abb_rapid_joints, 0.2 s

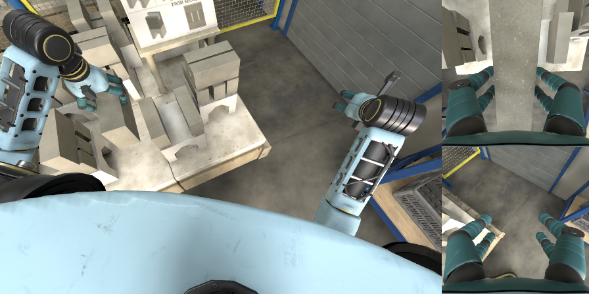R joints 3 -3 7 126 -10 -84 95, 520 -311 513, 68 -21 -70, -29 -96 0, 73, tips 18 -45 131, 19 45 131, -19 45 131, -19 -45 131. L joints -5 50 18 130 51 -115 142, 380 399 533, 17 11 -98, 56 -83 0, 58, tips 18 37 130, 19 -38 131, -19 -38 131, -19 36 131. Torso joints 804. Base. Head 12 66. Camera 117 15 960, 39 8 -92, 20 -98 0
T_ROB_R: MoveAbsJ [3.2,-3.4,7.4,126.3,-9.8,-83.6,95.4], vmax, fine, tool0;
T_ROB_R: g_MoveTo 73.4;
T_ROB_R: Set_thumb [18.1,-44.8,130.9];
T_ROB_R: Set_index [18.6,44.8,131.3];
T_ROB_R: Set_middle [-18.6,44.9,131.3];
T_ROB_R: Set_ring [-18.6,-44.8,131.3];
T_ROB_L: MoveAbsJ [-4.6,49.8,18.2,129.5,51.2,-115.2,141.7], vmax, fine, tool0;
T_ROB_L: g_MoveTo 58.3;
T_ROB_L: Set_thumb [18.2,36.5,130.4];
T_ROB_L: Set_index [18.6,-37.9,130.8];
T_ROB_L: Set_middle [-18.6,-38.1,131.2];
T_ROB_L: Set_ring [-18.6,36.4,131.0];
Set_torso [803.6];
Set_base [0.0,0.0,0.0];
Set_head [11.6,66.0];

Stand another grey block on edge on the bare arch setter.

T_ROB_R: MoveAbsJ [2.7,-3.4,7.5,126.8,-9.6,-83.5,95.3], vmax, fine, tool0;
T_ROB_R: g_MoveTo 73.6;
T_ROB_R: Set_thumb [18.2,-45.1,130.9];
T_ROB_R: Set_index [18.6,45.6,131.3];
T_ROB_R: Set_middle [-18.6,45.8,131.2];
T_ROB_R: Set_ring [-18.6,-45.0,131.3];
T_ROB_L: MoveAbsJ [-4.1,50.0,19.2,130.6,52.1,-116.7,142.2], vmax, fine, tool0;
T_ROB_L: g_MoveTo 43.3;
T_ROB_L: Set_thumb [18.4,10.5,124.0];
T_ROB_L: Set_index [18.6,1.8,117.9];
T_ROB_L: Set_middle [-18.6,2.5,118.1];
T_ROB_L: Set_ring [-18.6,-2.7,117.8];
Set_torso [804.7];
Set_base [13.0,-21.7,-0.7];
